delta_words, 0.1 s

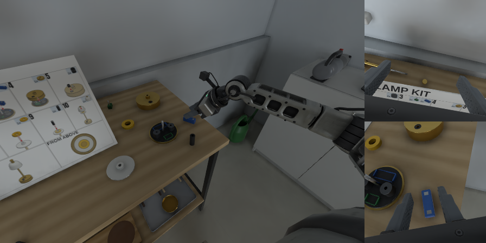R 30 384 458, -63 70 32, 45 0 89, 42. L -486 96 337, -45 64 62, 81 0 58, 110. Base. Head -21 44. Camera 1234, 0 69 72, 100 0 0

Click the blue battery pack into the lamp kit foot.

R right 0 tipaway 0 B500500500 E501500
